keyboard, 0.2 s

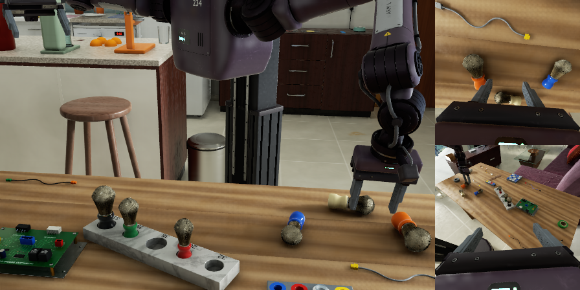R -427 136 1098, 44 62 -65, -82 -2 -58, 110. L 304 417 750, -2 97 23, -99 -4 10, 65. Base. Camera 504, 0 37 93, 100 -1 0

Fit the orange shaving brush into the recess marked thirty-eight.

L> d43 r1 s6 i4 q2 l1
